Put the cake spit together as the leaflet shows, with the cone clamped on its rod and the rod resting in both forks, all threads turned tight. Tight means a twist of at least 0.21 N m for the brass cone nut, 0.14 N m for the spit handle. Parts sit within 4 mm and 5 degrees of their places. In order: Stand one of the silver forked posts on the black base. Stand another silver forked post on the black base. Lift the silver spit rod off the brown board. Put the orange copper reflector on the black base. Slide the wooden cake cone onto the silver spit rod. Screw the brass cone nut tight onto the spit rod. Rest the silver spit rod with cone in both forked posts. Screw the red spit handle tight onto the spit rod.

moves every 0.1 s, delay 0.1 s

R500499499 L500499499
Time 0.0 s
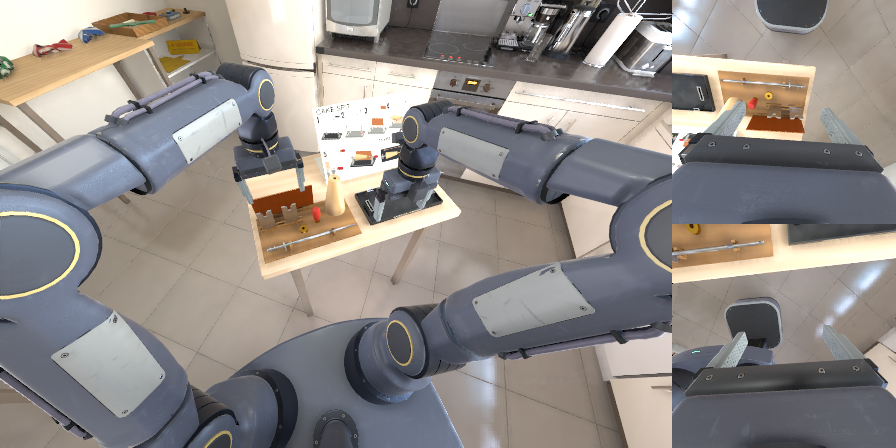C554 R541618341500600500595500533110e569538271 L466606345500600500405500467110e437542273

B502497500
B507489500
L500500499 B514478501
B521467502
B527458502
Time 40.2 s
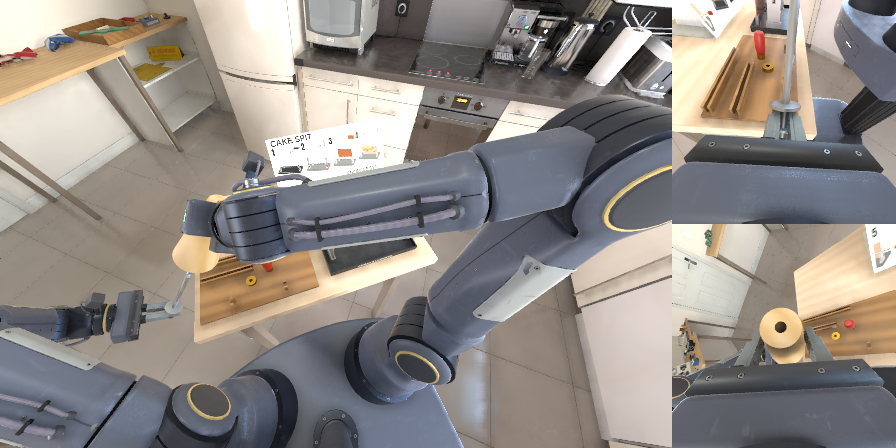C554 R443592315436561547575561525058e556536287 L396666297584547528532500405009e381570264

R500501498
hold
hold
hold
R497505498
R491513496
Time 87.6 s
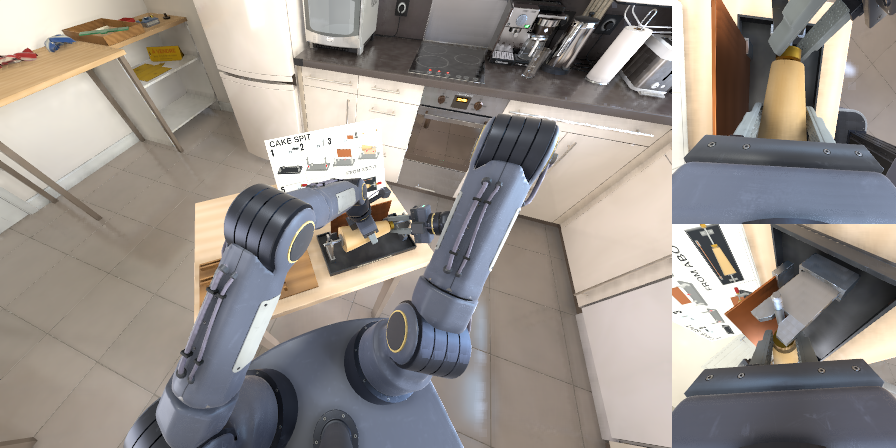C555 R547663364424556532523570433031e565558323 L530665357534594509532498405060e480566293

R501500498481500493500
R501499498486500494500
R501499498489500496500
R500499498494500497500
hold
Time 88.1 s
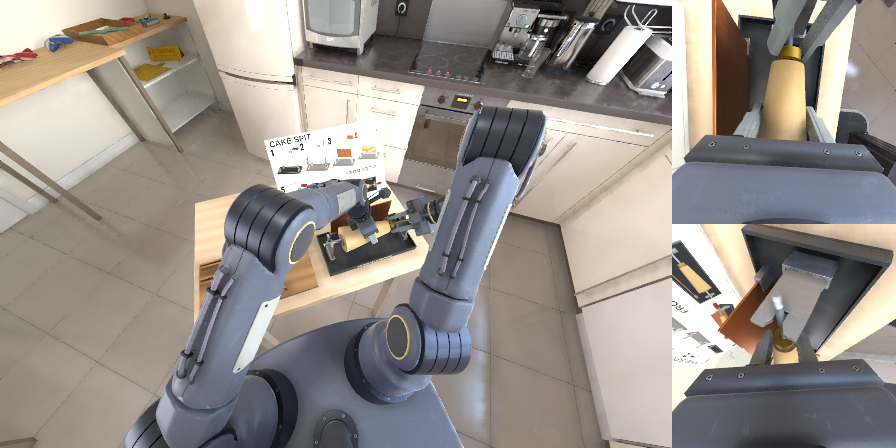C555 R547663363429569516528548417031e560556323 L530666357533594510532499405060e480566293

L498497499501500500500
R501500498500500500500 L499497499
hold
hold
R500499499
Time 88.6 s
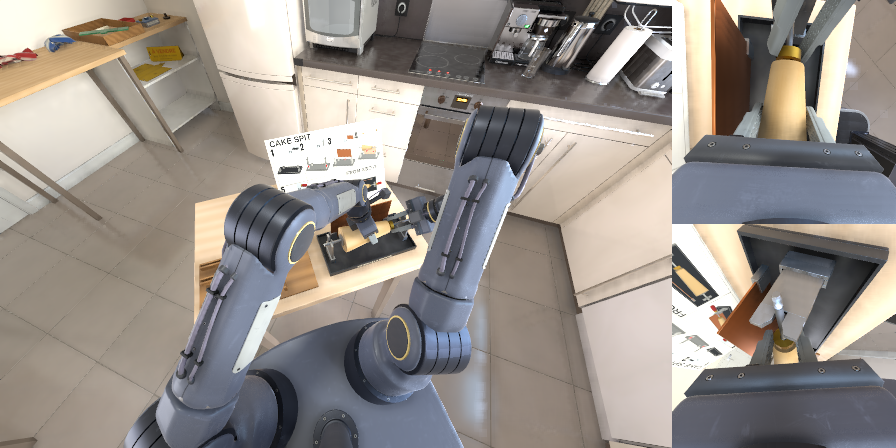C555 R547663363430569516528548417031e560556323 L530666357533594510532499405060e480566293

R500499499500500499524 L498498499500500500525
hold
hold
hold
hold
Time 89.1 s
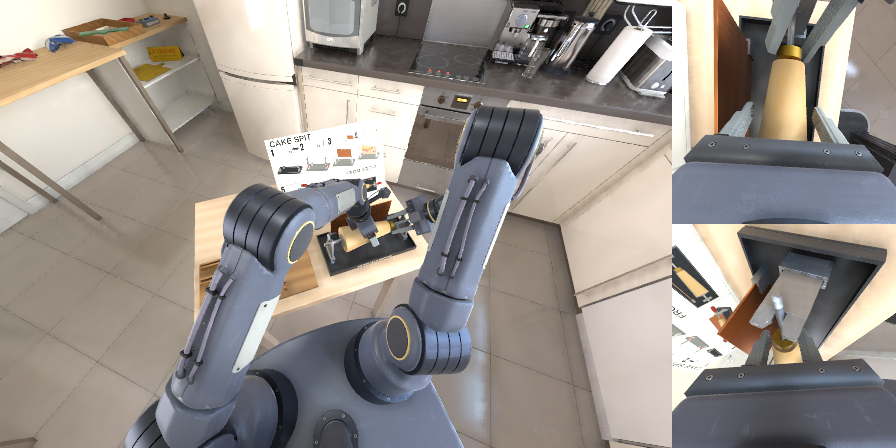C555 R548664363430570516528547417054e560556323 L530665357534594511532499405085e480566293

hold
R499498499 L500498499
R502495498 L500488499
R507491497 L499475499
R513486496 L498461498
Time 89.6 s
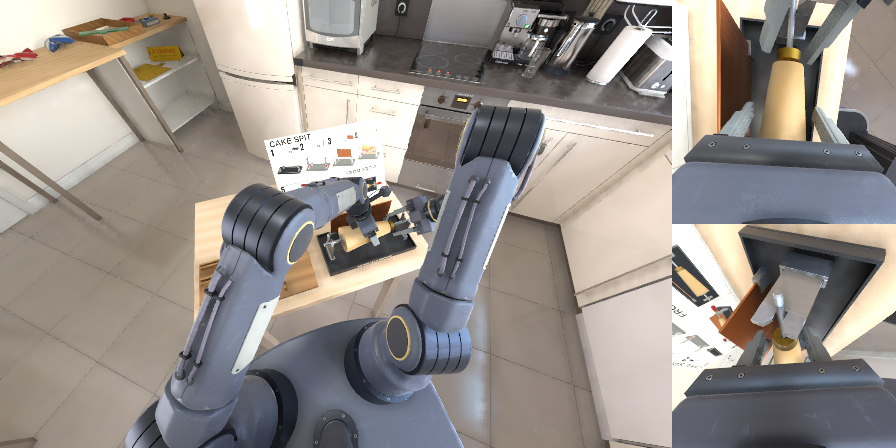C555 R549662363430570516528547417055e560555322 L530661357533594510532499405085e479564291

R516483495 L495454497
R515481493501498500500 L482460494
R510482490502496499500 L467475490
R494483480507489494500 L454489487
R478484468513481489500 L447496485
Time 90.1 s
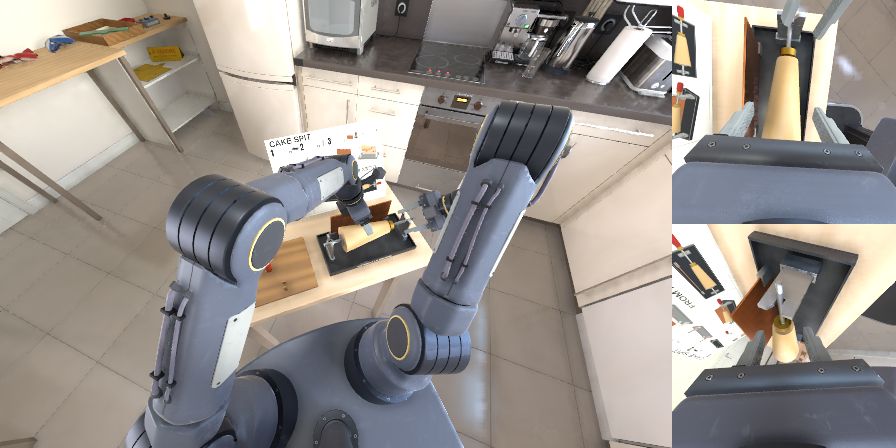C555 R554653358431571514536550421055e561549314 L517645354533594511532499405085e469552284

R469484461517477487500 L444499484
R466485459518475486500 L444499483
R464486461517474485500 L446499484
R461487464516473485500 L445499484
R457490472515472486500 L443500484
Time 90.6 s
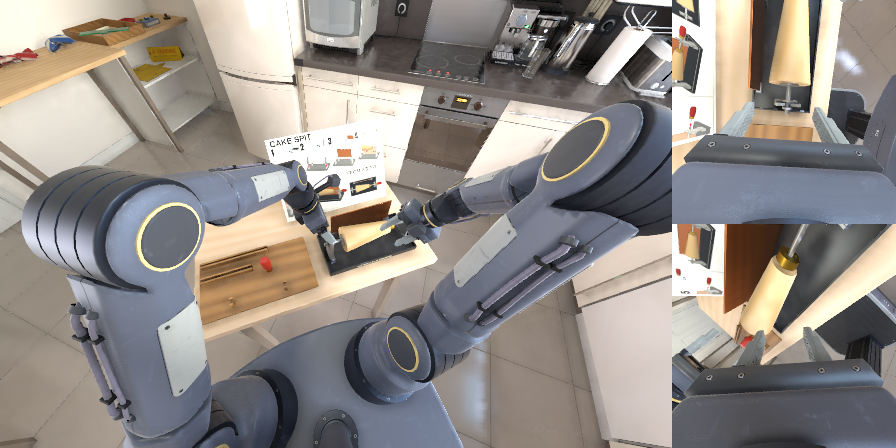C554 R536646339446584510576553463055e566538282 L489645346534594511532499405085e452545279

R453494480514471487500 L443500484
R451498490512471487500 L445500485
R447500495511470487500 L443499485
R445501498511470487500 L444499484
R444501499511469487500 L444499484
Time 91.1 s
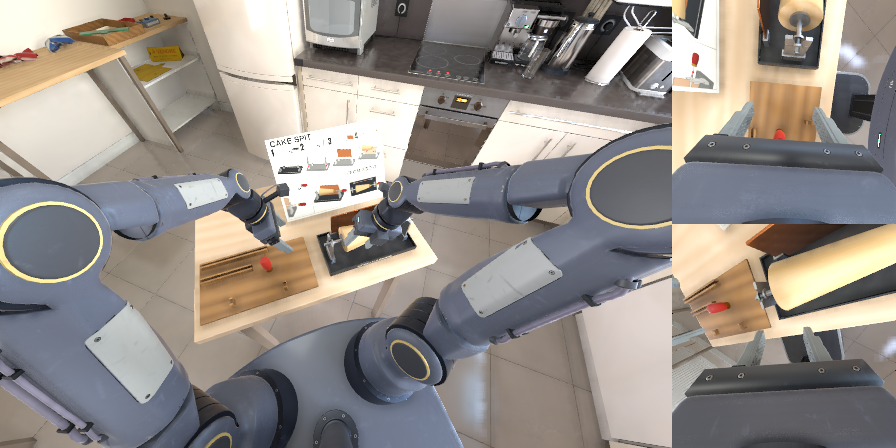C554 R510645334464593506592534520055e563537284 L460645339534594511532499405085e436541271

R444501499509469488500 L444500483
R446501500507469488500 L445500484
R447502500505468489500e446502522 L446499485e483500490
R447502499503468489500e445506520 L446499485
R446501499502468489500 L446499485
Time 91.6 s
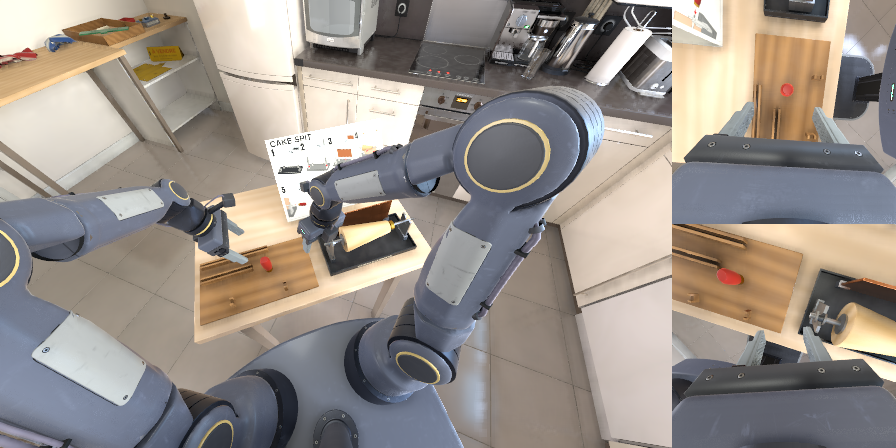C554 R482646335483599501570511571055e538538297 L431645331534594511532499405085e425541265

R446501500502468490500 L445499484
R448505500502470491500 L444500484
R451511499502476492500 L447500485
R455522497501484495500 L452499486
R461531496501492498500 L460499488
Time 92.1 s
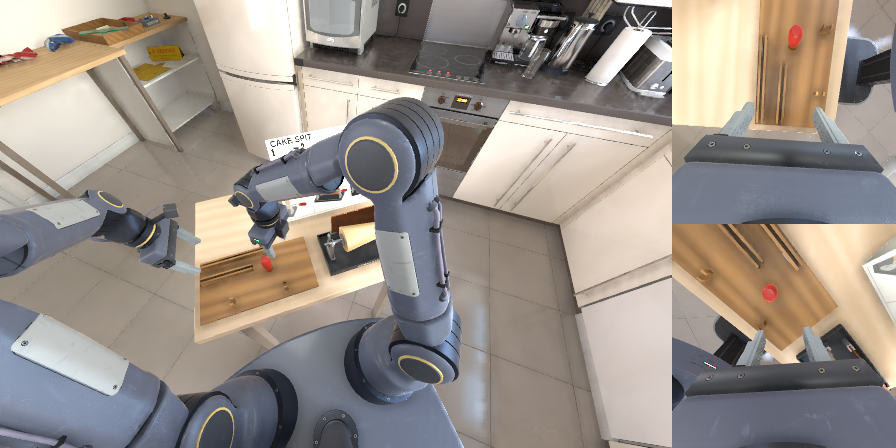C554 R455651335500600500530500595055e512547305 L403645324534593511532499405085e416543263

R472531496 L476499493
R480524496 L491500497
R490513498
hold
hold
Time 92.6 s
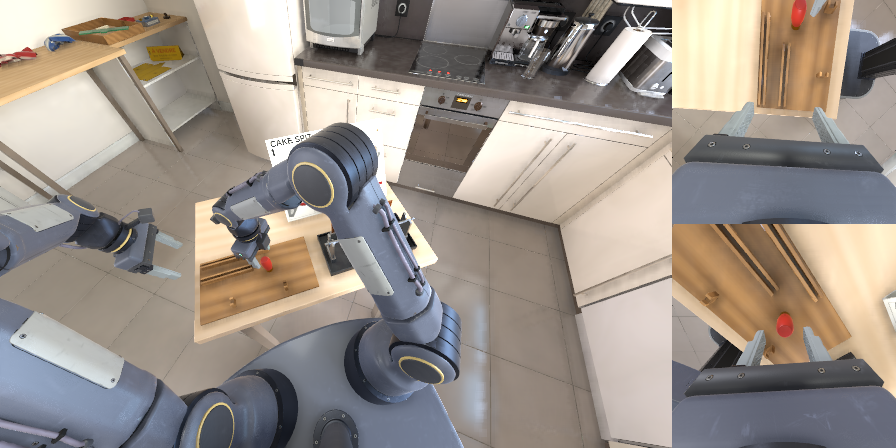C554 R445662334500600500528500596055e501554307 L397645322534594510532499405085e414544264

hold
hold
hold
R502499500 L502499500
R503499500 L503499500
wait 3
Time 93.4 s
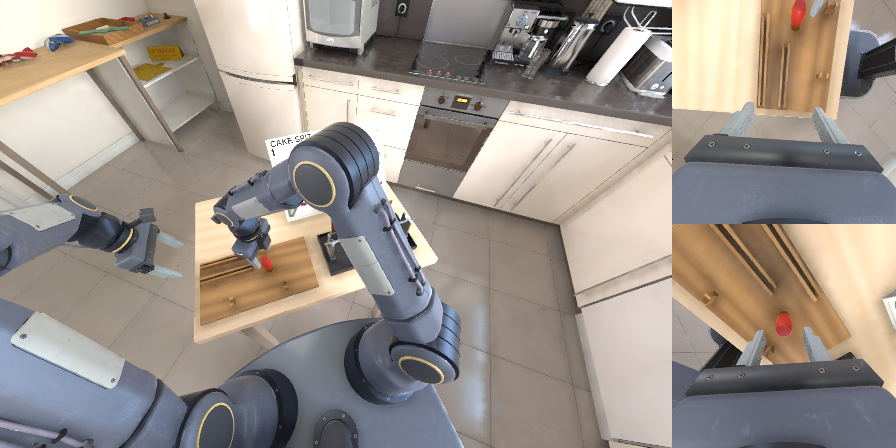C554 R446662334500600500528500596055e501554308 L397645322534594510532499405085e414544264

R502507500
R502516500
R503523499
R502524499
R502521499
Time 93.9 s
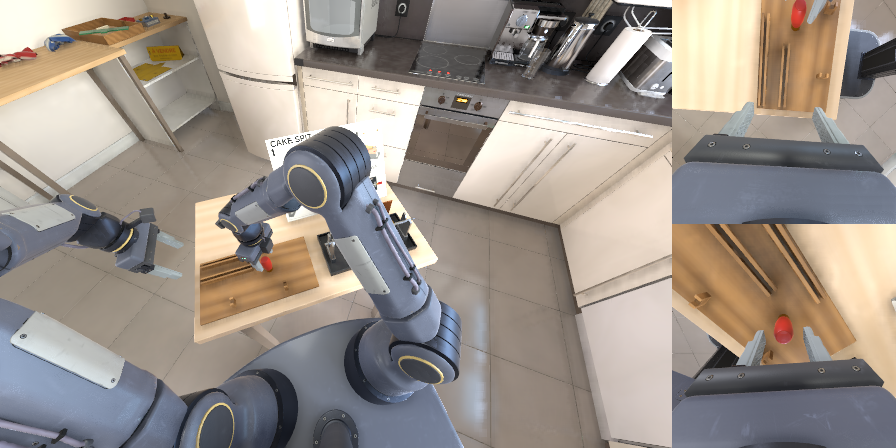C554 R446670334500600500528500596055e498557310 L397645323534594510532499405085e414544264

R501515500
R501507500500500500500
hold
R501499499
R501499499500500500493
hold
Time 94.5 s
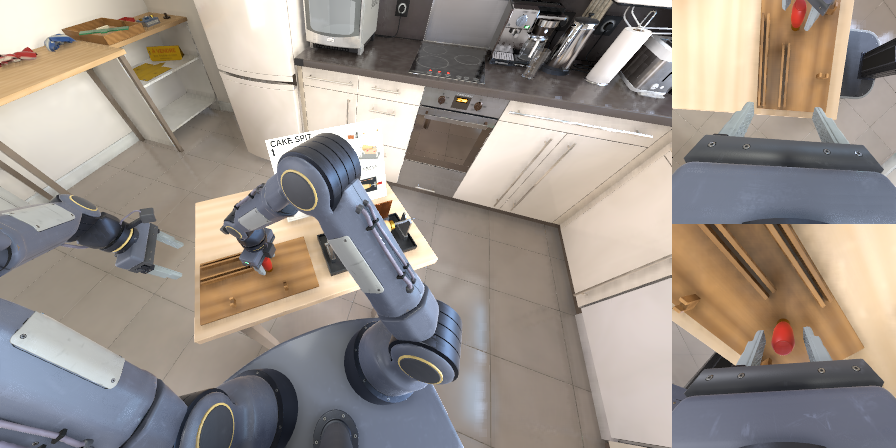C554 R446674334500600500528500596055e496559311 L397645322534594510532499405085e414544264

hold
R501500499500500500493
hold
R501499499500500500493
hold
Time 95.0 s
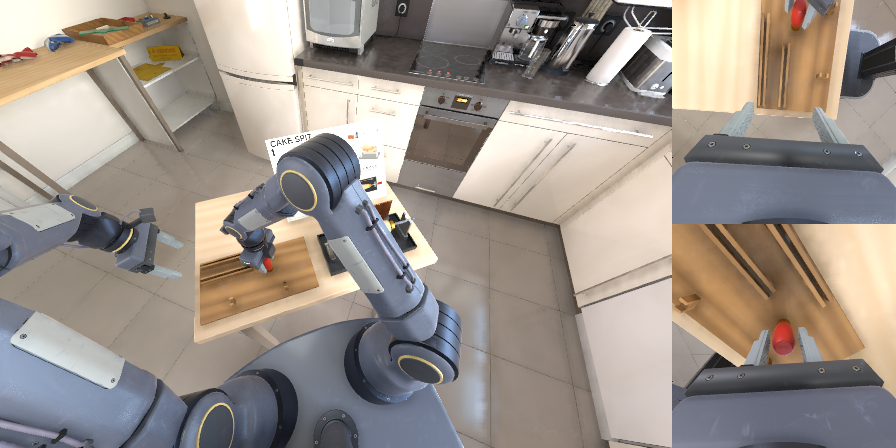C554 R446675334500600500528500596034e496560311 L397645322534594510532499405085e414544264

R501499500500500500493
hold
R501500500500500500493
hold
R501500499500500501493
hold
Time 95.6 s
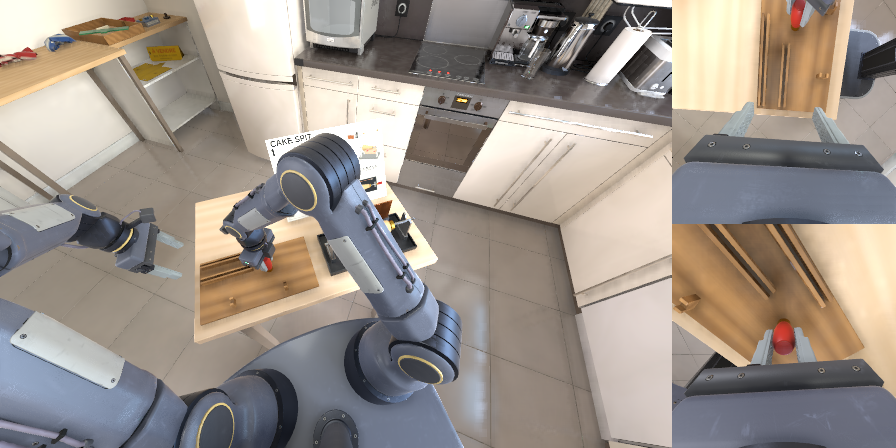C554 R446674334500600500528500596029e496560311 L397645323534594510532499405085e414544264

hold
hold
R501493499
R501484500
R501473500500500500500
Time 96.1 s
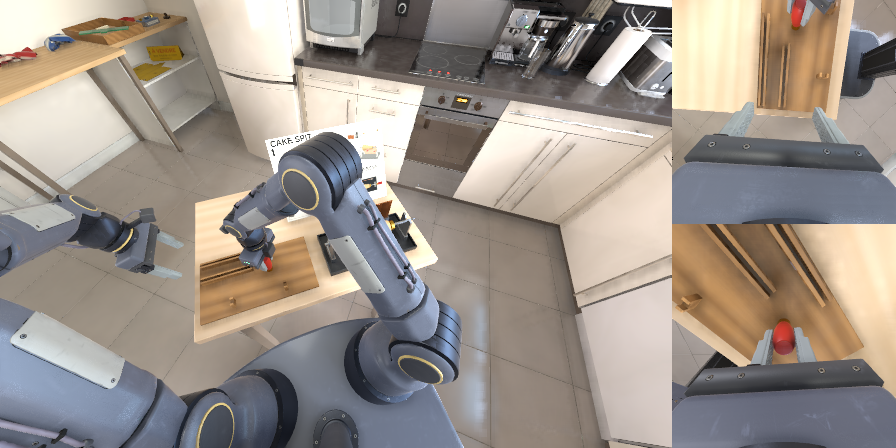C554 R446673334500600500528500596029e497559311 L397645322534594510532499405085e414544264

R501466500
R501462499
R501462499
R501463500
R501463500
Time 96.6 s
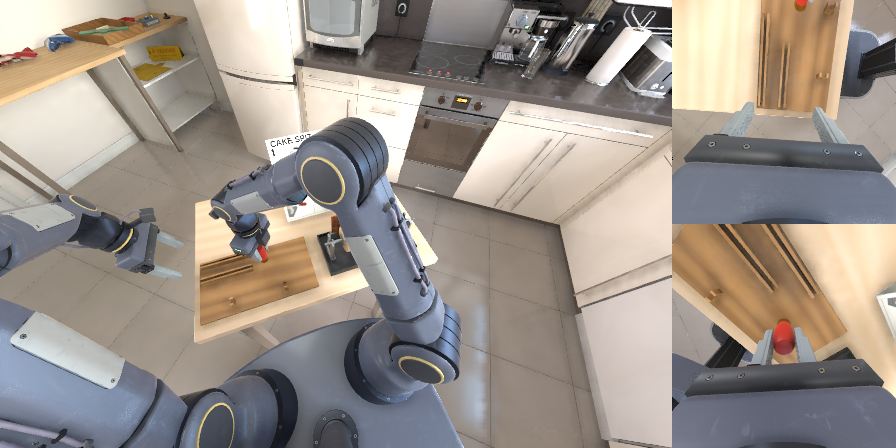C554 R446655334500600500528500596029e504552307 L397645322534594510532499405085e414544264

R501462499
R501463499
R501470500
R501479500
R501489499
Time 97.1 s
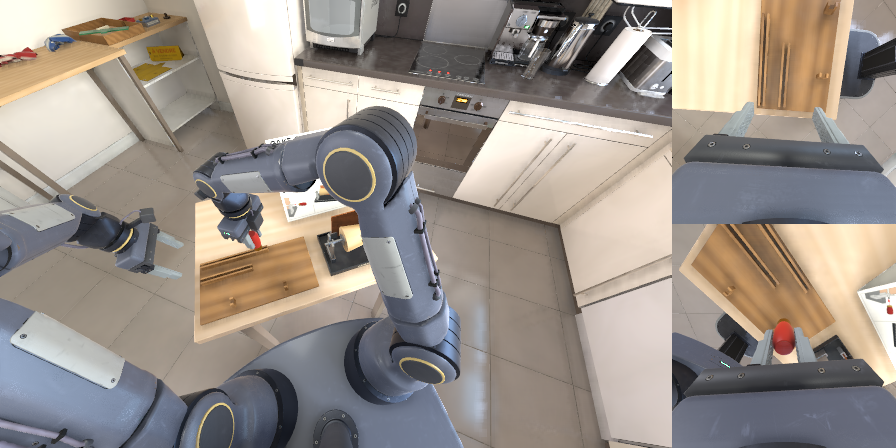C554 R446637334500600500528500596029e511546303 L397645323534594510532499405085e414544264

R501496499
hold
hold
B500498500
B499491500
B498480500
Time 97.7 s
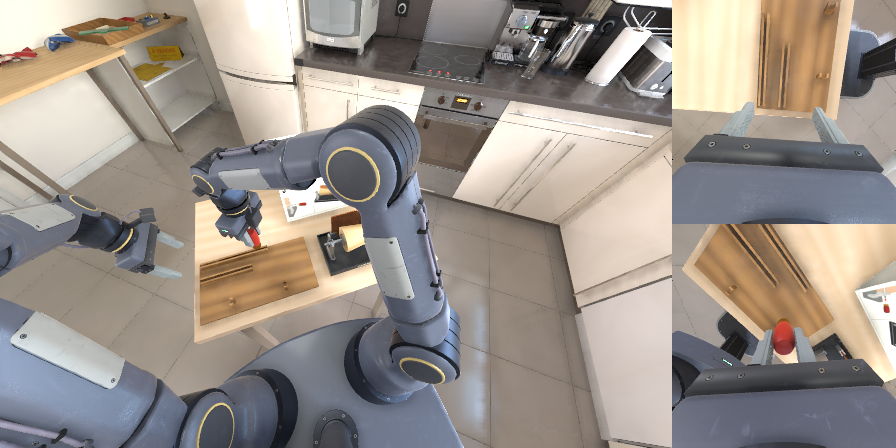C554 R447637334500600500528500596029e512546303 L397645323534594510532499405085e415544264

B496469500
B495459500
B494451500
B493443500
B492437499
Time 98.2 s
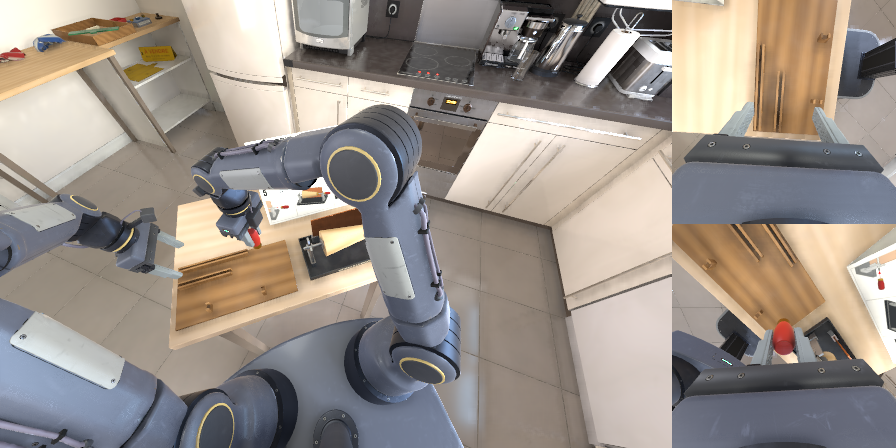C554 R447637334500600500528500596029e512546303 L398645323534594510532499405085e415544264

B492434499
B492431500
B492430500
B492430499
B492432499
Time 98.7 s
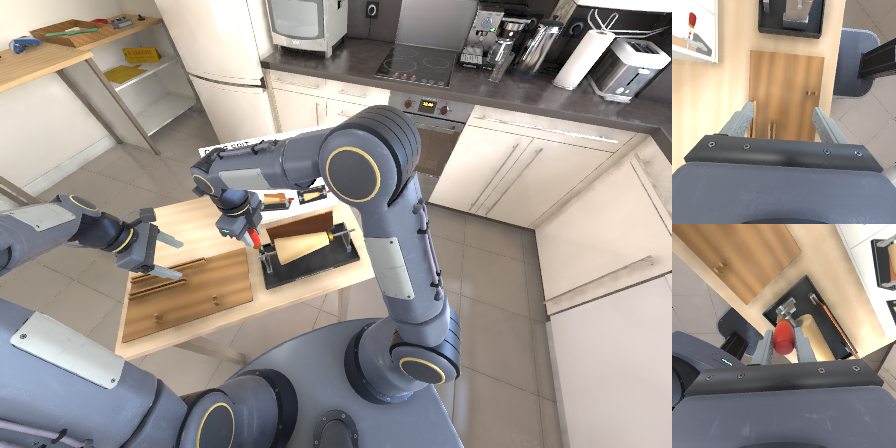C554 R446637334500600500528500596029e511546303 L397645323534594510532499405085e414544264

B492436500
B493443500
B494449500
B495457500
B496467500
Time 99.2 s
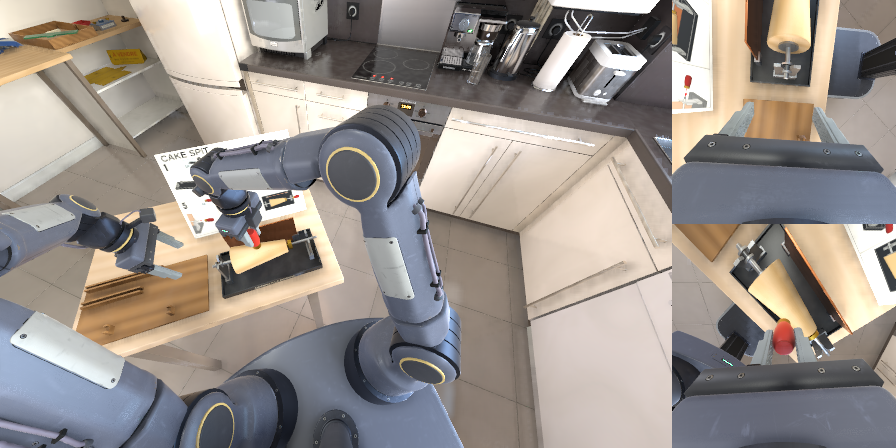C555 R446637334500600500528500596029e510546303 L397645322533594510532499405085e414544264

B497478499
B499488499
hold
hold
hold
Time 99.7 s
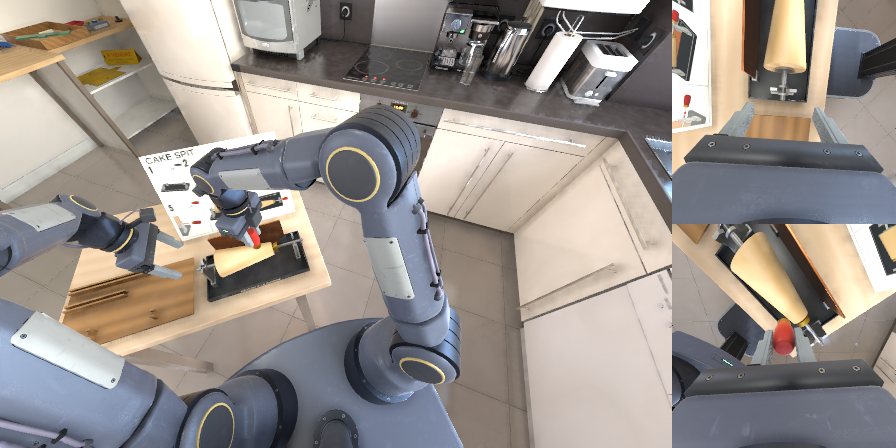C554 R446637334500600500528500596029e511546303 L397645323534594510532499405085e414544264

hold
hold
hold
R502499500500499501500
R508499503500493506500
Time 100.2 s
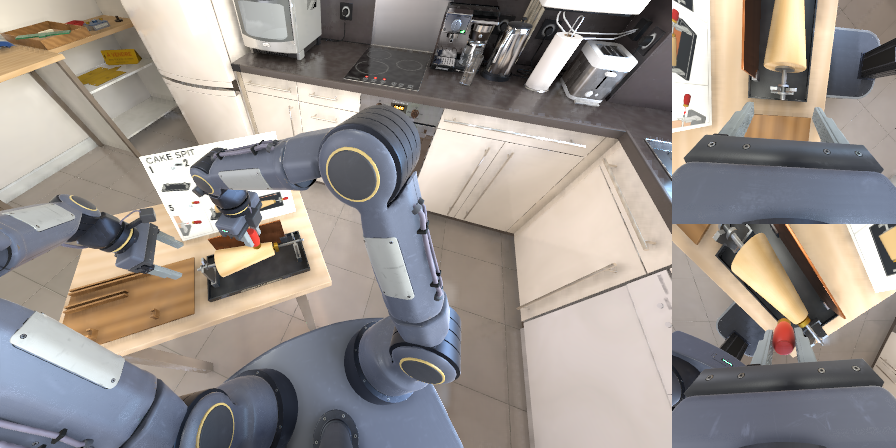C554 R446637334500600500528500596029e511546303 L397645323534594510532499405085e414544264

R516500507499486514500
R525501512498478522500
R531501515497472528500
R532501517499470529500 L502499500
R531502517502472530500 L503500500
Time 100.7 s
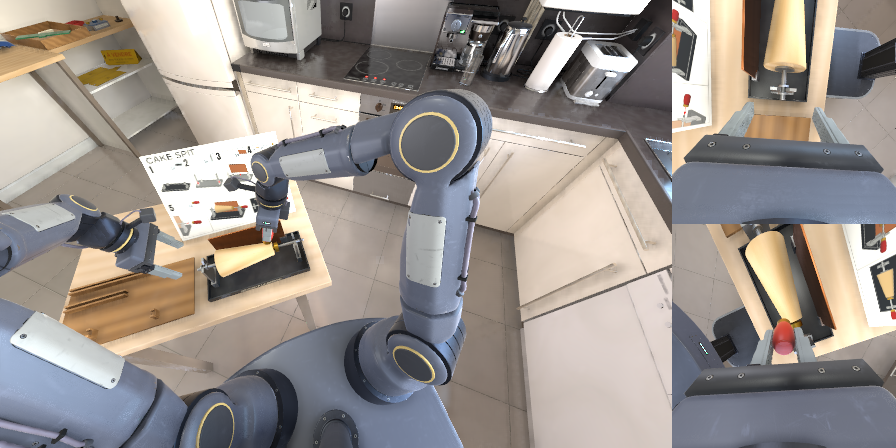C554 R458637340464593490487506599029e538544311 L397645323534594510532499405085e414544264

R529503515505474529500 L511501503
R529504515507476530500 L522503507
R528505514509478530500 L531504510
R528508514512480531500 L537505512
R528509512514482532500 L539506513
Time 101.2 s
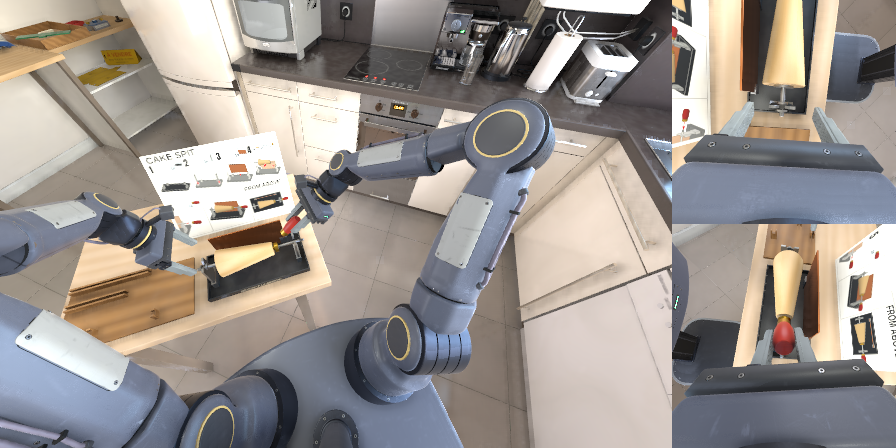C554 R472640347428565478452475584029e567557322 L409647327533594510532499405085e417543265

R530512512517484535500 L542507514
R531514511519487538500e567579516 L544506515
R528514510519490536500e560589509 L538505513
R525513509518492532500e547589502 L532504510
R519517507515492528500e534596497 L522503506500499500500
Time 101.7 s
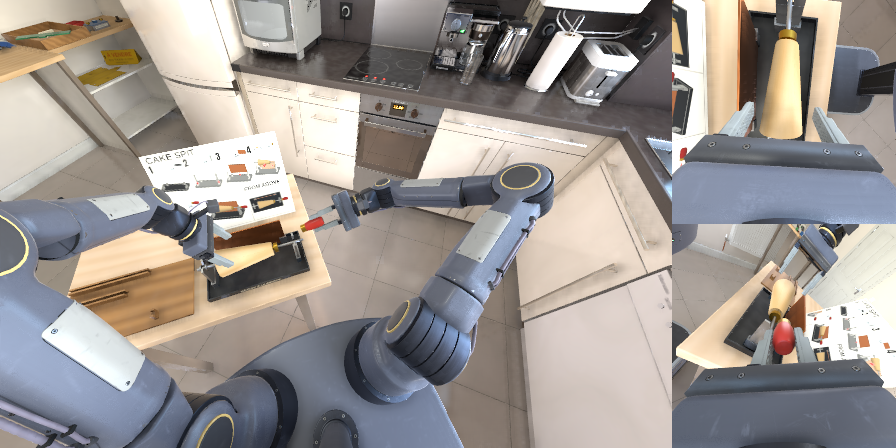C555 R486646353406520473467425558029e597596328 L429650333533594510532499405085e423543270

R514526504513493524500e522610492 L512502503e504501505
R506533502509495517500e507599489 L504500501500500500500e503501503
R499534499505498509500e497571491
R495525498e494534497
R496512498e497513499
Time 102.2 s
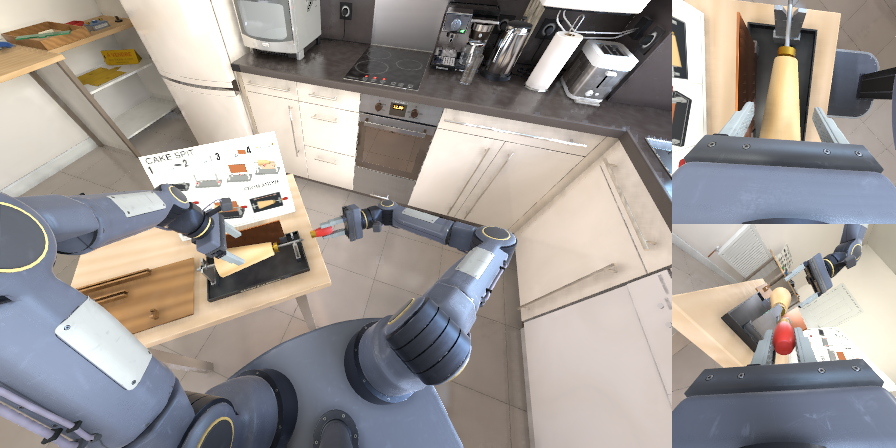C555 R489661354405499468486411544029e601637324 L432650335533594510532499405085e425543271

hold
hold
hold
hold
R499499498 L499500499
R498499498 L498500499
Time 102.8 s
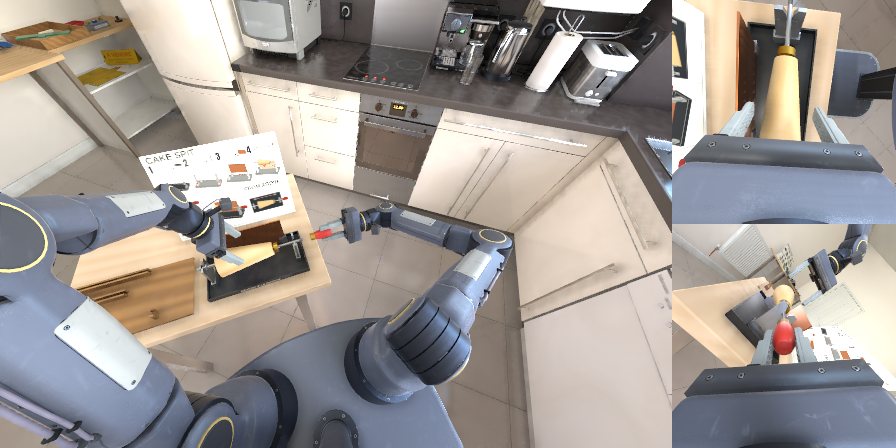C555 R489662354405500468485412544029e601638324 L432650335533594510532499405085e425543271

hold
hold
hold
R499499498 L501504499
R498499498e499506499 L503509500
R496499498e498510498 L506517501
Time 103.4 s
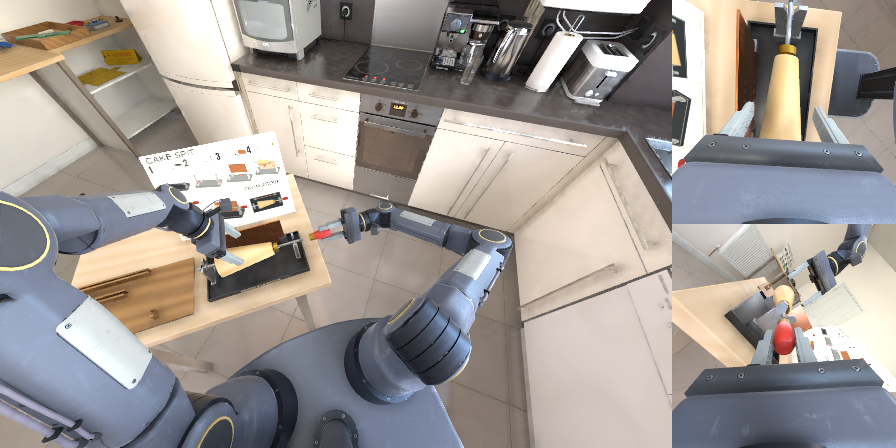C554 R488662354405500468485412544029e601639324 L432652335533594510532499405085e425544273

R496500498e498510498 L508522501500500501500
R495500498e497509499 L508525502
R495500498e497510499 L508524502
R496499498e497509499 L506519501
R497500498e498508498 L505512500
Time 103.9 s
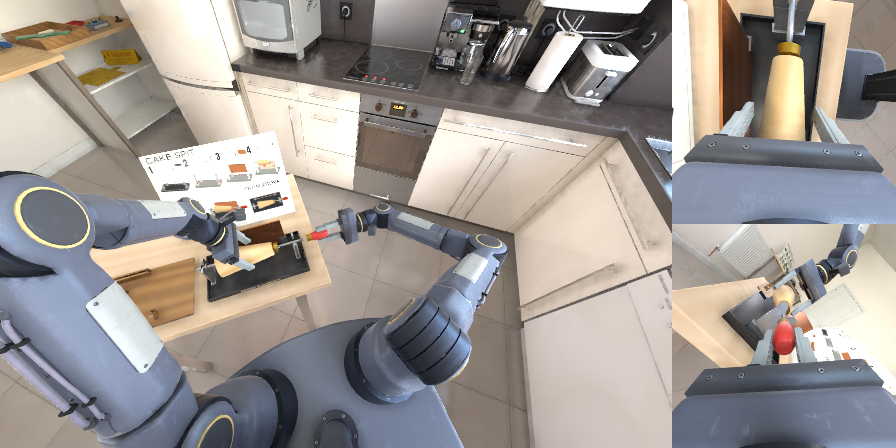C555 R486662353405500468485412544029e600644323 L436664336532594510532499405085e426548281

Re498505499 L502505500
L500502499
R500499499
L500499499500500500460
L500499499500500500460
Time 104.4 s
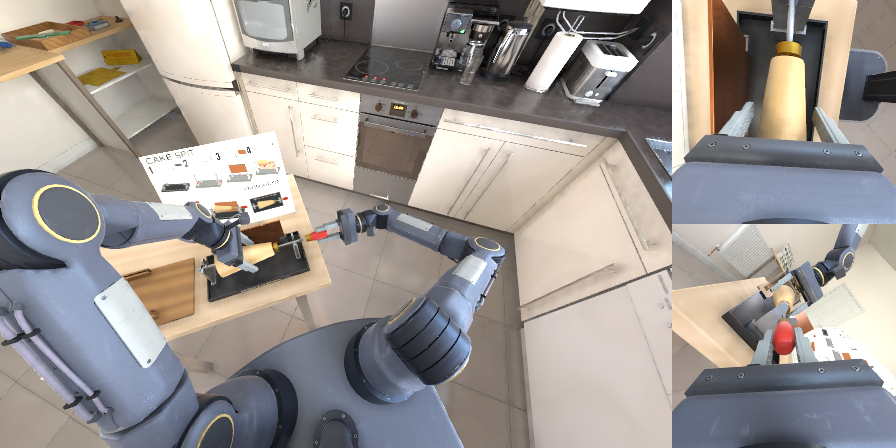C555 R486663353405500468485412544029e600645323 L437666336532594510532499405085e426549282

L500499499500500500460
L499500499500500500460
L499499499500500500460
L499499499500500500490
L500499499500500500490
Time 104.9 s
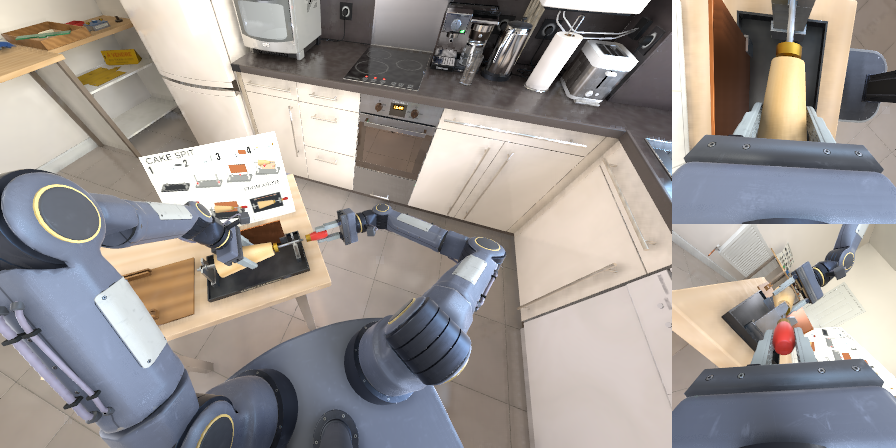C555 R486663353405500468485412544029e600645323 L437666336532594510532499405061e426549282

L500499499501500500490
hold
L500499499500500500500
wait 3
R499499498500500500504
R498499498e497508499
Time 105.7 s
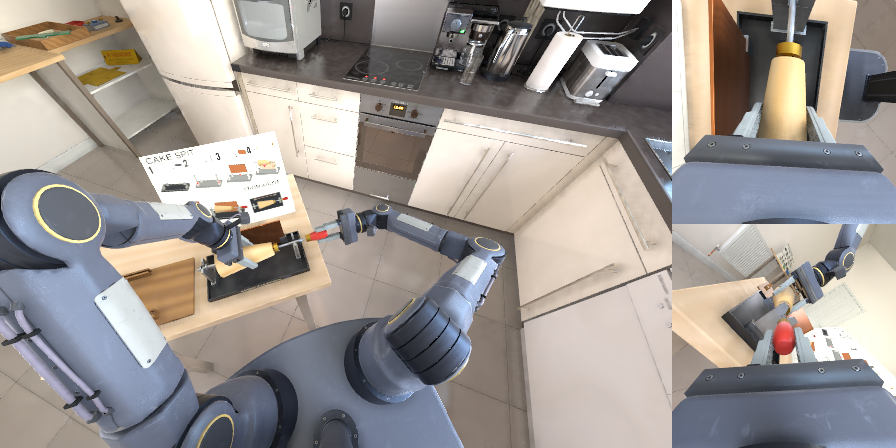C555 R486662353405500468485412544029e600645323 L437666336532594510532499405061e426549282

R496499497e496512498
R494500497e496512498
R493499496e495509500
R492499496e494510500
R493499496e495508500
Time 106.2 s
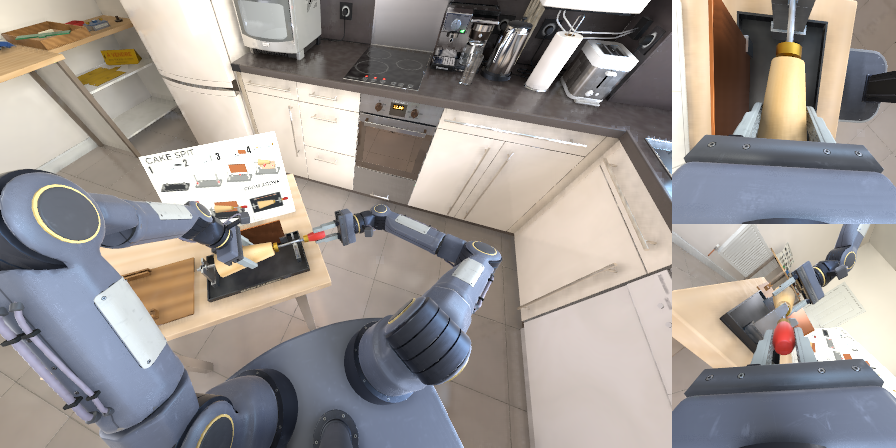C555 R483662352405500468485412544029e598650321 L437666336532594510532499405061e426549282

R495499497e496507500
R497499498
R498499498500499500500
hold
R499499498
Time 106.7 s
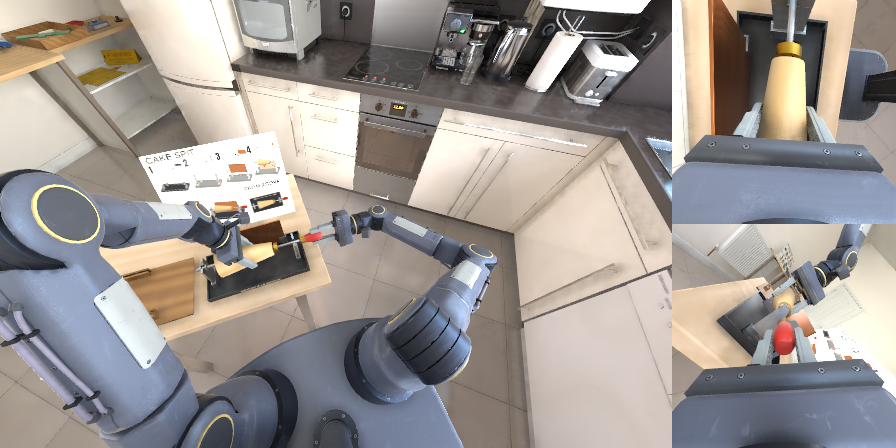C555 R481662352405500468485412544029e597652321 L437666336532594510532499405061e426549282

R499499498496500499500
R499499498478500493500
R499499498458499485500
R499498498448499482500
R499499498445499481500
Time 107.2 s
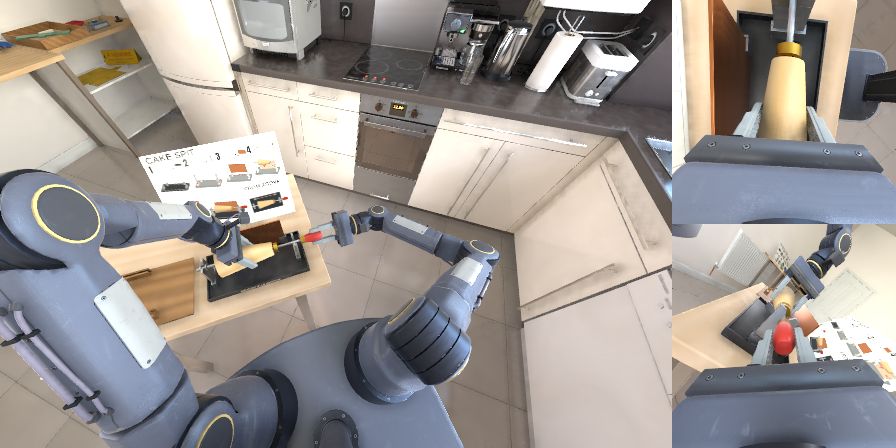C555 R482662352405500468475438574029e598644325 L437666336532594510532499405061e426549282

R499499498444499480500
R499498499446499480500
R499499499445499480500
R498499498446499481500
R499499498446499481500
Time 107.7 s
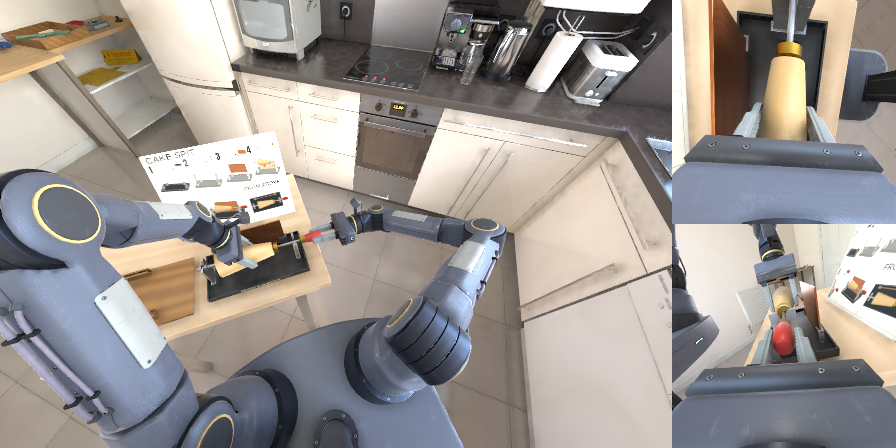C555 R482662352405499468470537588029e596629332 L437666336532594510532499405061e426549282

R499499498445499480500
R499499498446499480500
R498499498446499480500
R499499498445499480500
R499499498445499481500
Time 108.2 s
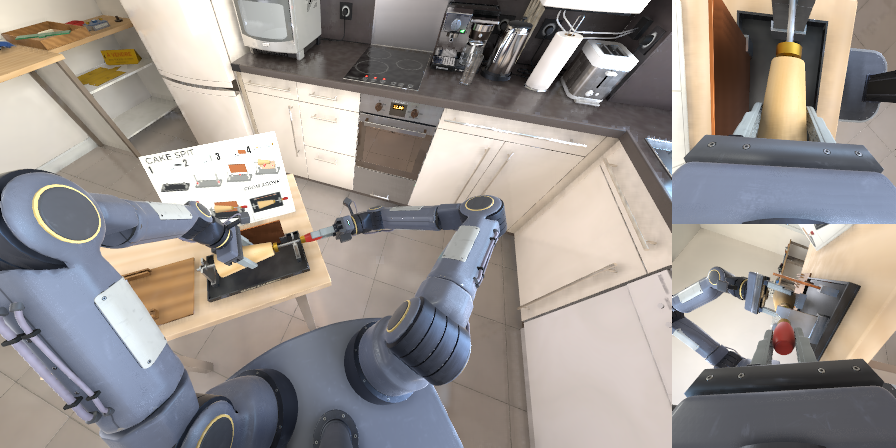C555 R481662352405500468495599514029e590614338 L437666336532594510532499405061e426549282

R499499498445499481500
R499499498446499481500
R499499498445499481500
R499499498446499481500
R498499498446499481500
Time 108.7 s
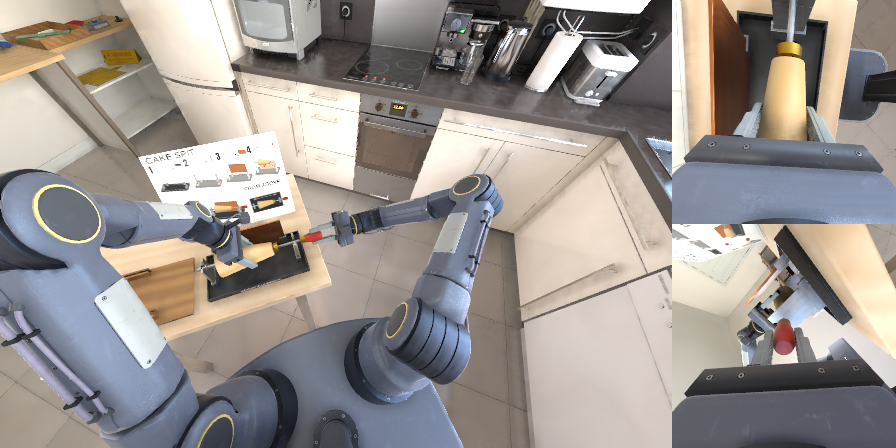C555 R482662351405500468525563426029e580603342 L437666336532594510532499405061e426549282

R498499498445499481500
R499499498445499481500
R499499498445499480500
R499499498445499480500
R499499498446500481500
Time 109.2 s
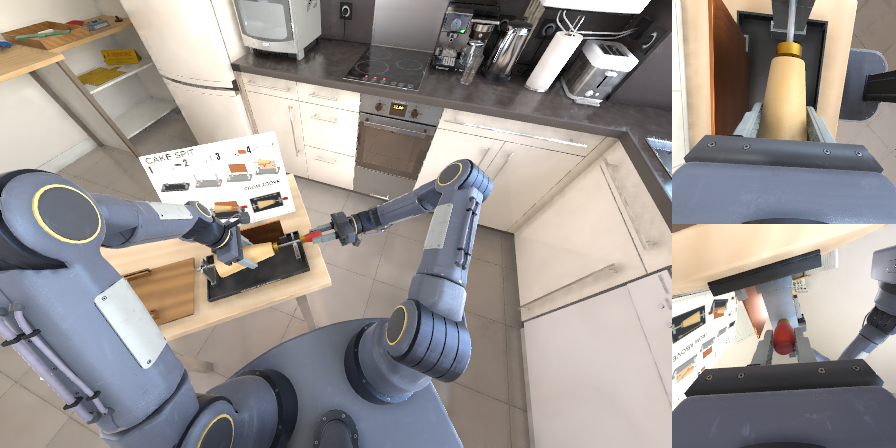C555 R481662352405500468530464412029e571596345 L437666336532594510532499405061e426549282

R499499498446500481500
R499499498445499481500
R498499499444499480500
R499499499445499480500
R499499498445499481500
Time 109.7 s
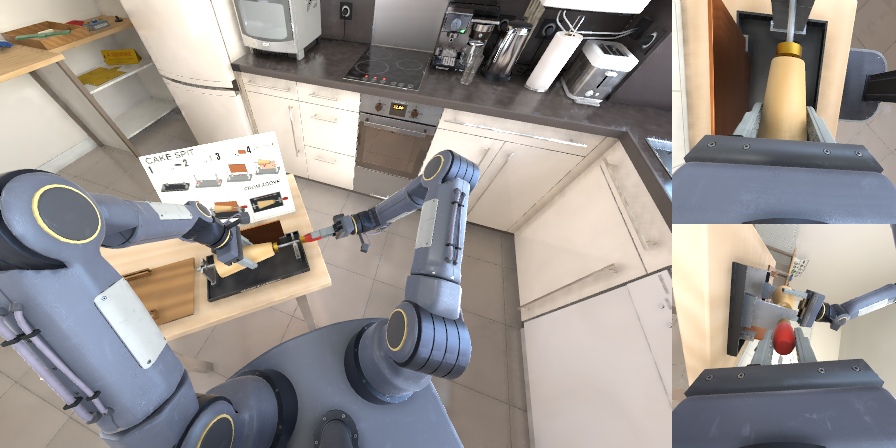C555 R481662352405500467505401485029e562592346 L437666336532594510532499405061e426549282

R499499498446500481500
R499499498446500481500
R499499498449499482514
R499499498467499489500
R499499498487500496500
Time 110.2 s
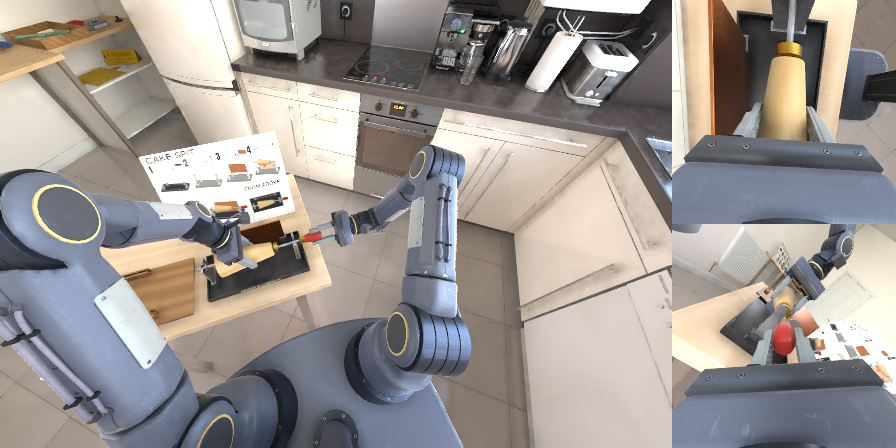C555 R481662351405500467476432570029e555590347 L437666336532594510532499405061e426549282

R499499499498500499500
hold
hold
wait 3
R501500499
hold
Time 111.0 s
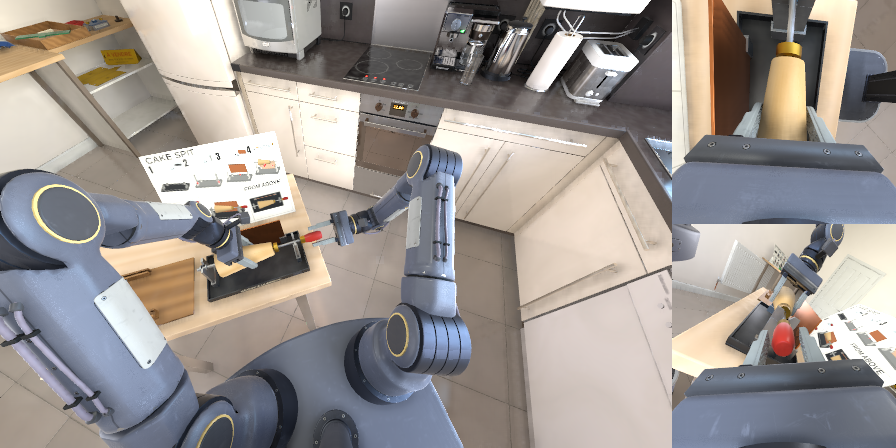C555 R481662351405500467475436573043e555590347 L437666336532594510532499405061e426549282

hold
hold
R500499499522500508500
R500499499544500516500
R500499499555500520500
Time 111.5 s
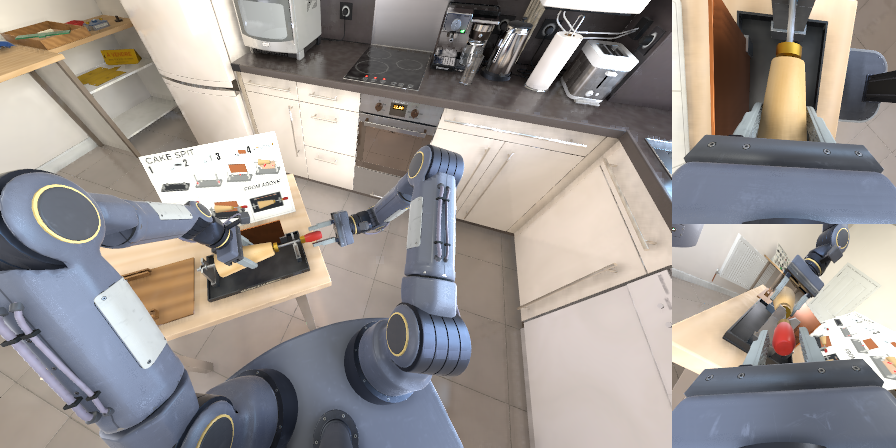C555 R481662351406499467483415551043e557591347 L437666336532594510532499405061e426549282

R500500499555500519500
R500500498555500519500
R500499499554501520500e519509498
R500499499555501520500
R500499499554500519500
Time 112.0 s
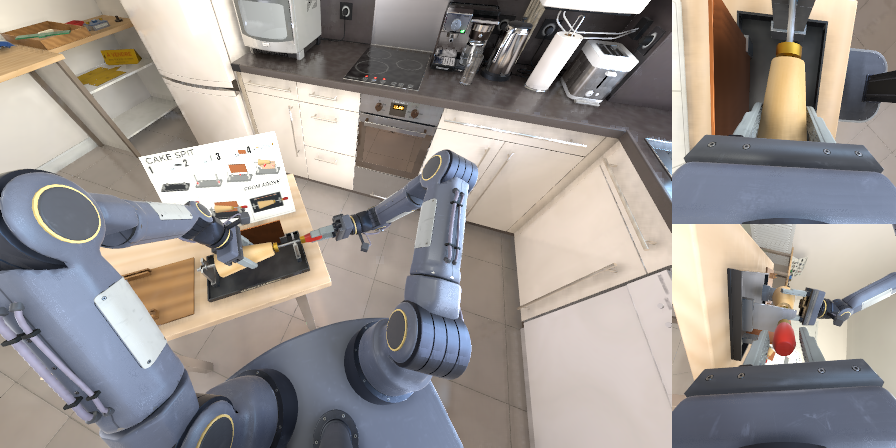C555 R481663351405499468515411457043e566594346 L437666336532594510532499405061e426549282

R500499499556500519500
R500499499555500520500
R500499499554500520500
R500500499555500520500
R500500499554500519500
